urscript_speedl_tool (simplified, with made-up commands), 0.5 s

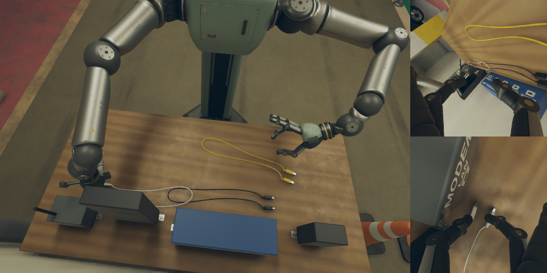R -381 854 218, -17 98 -3, -34 -3 94, 20, tips 0 -20 145, 23 103 129, 0 18 146, -23 103 129. L 288 734 359, -87 49 -7, 40 62 -68, 44, tips 0 32 145, 23 -103 129, 0 -29 146, -23 -103 129. Base. Camera 1724, 2 88 47, 100 -2 0

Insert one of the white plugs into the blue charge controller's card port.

right: speedl(in_tool([0.001, -0.018, 0.056, 0.00, -0.01, 0.02]), a=5)
right: rq_move(213)
right: set_thumb([0.000, 0.000, 0.000])
right: set_index([0.000, 0.000, 0.000])
right: set_middle([0.000, 0.000, 0.000])
right: set_ring([0.000, 0.000, 0.000])
left: speedl(in_tool([0.000, 0.000, 0.000, 0.00, 0.00, 0.00]), a=5)
left: rq_move(166)
left: set_thumb([0.000, 0.000, 0.000])
left: set_index([0.000, 0.000, 0.000])
left: set_middle([0.000, 0.000, 0.000])
left: set_ring([0.000, 0.000, 0.000])
set_base([0.000, 0.000, 0.000])
